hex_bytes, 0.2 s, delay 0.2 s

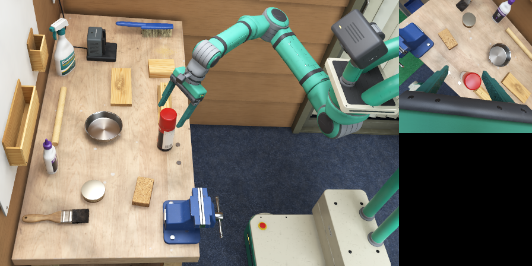R 58 1183 1039, -33 93 -15, -64 -11 76, 96. Camera 2319, 10 77 63, 99 -13 0

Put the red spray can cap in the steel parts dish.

7D08BF8277FC8228F3400
